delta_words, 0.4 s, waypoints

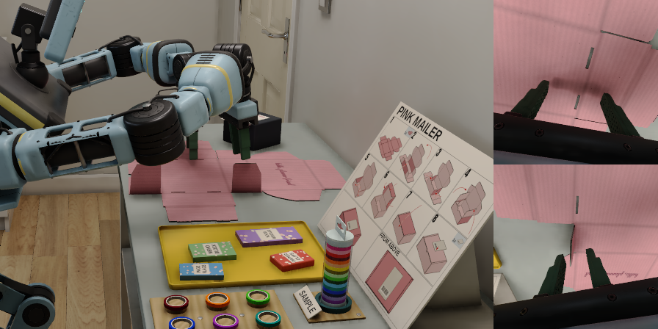R 13 499 1520, 14 99 6, -43 1 90, 32. L -110 565 1719, 3 100 1, -16 -1 99, 80. Base. Camera 599, 2 33 94, 100 -5 0

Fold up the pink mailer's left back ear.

R left 25 away 5 tipaway 2 ccw 32 open 8 L right 20 up 10 away 50 tipaway 1 tipright 6 close 69 B500500500
